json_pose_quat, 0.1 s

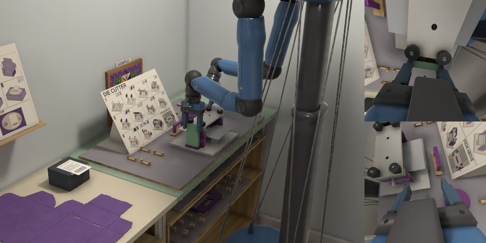R 449 -144 129, 0 71 -71, 100 0 0, 76. L 349 125 126, 1 0 -100, -100 0 -1, 59. Base. Camera -625 1845 1001, 47 -79 -39, -86 -52 1
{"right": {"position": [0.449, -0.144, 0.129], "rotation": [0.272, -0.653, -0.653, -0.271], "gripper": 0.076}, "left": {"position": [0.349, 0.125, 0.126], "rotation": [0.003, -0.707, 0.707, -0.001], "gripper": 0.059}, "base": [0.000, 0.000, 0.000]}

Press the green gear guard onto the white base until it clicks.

{"left": {"position": [0.350, 0.126, 0.126], "rotation": [0.003, -0.707, 0.707, -0.002], "gripper": 0.049}}
